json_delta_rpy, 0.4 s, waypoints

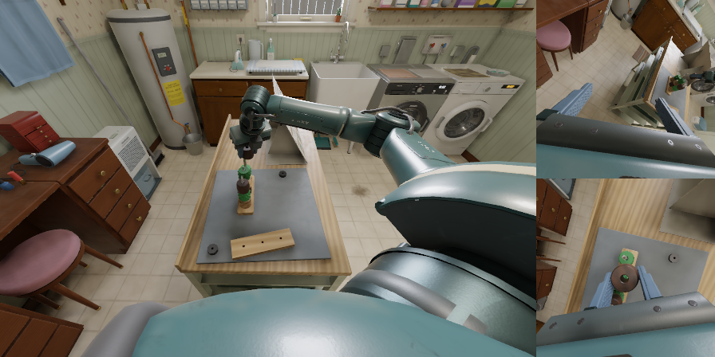R 568 -262 196, 39 -3 -92, -7 -100 0, 41. L 355 413 347, 65 -41 -64, -23 -91 35, 110. Base. Head -32 44. Camera 98 -44 572, 61 -38 -70, -54 -84 0

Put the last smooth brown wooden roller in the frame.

{"right": {"position": {"x": 30.5, "y": -2.3, "z": -7.8}, "grip": 0.32}, "base": {"forward": 0.0, "left": 0.1, "turn_left": 0.0}, "head": {"pan": 0.1, "tilt": 0.0}}
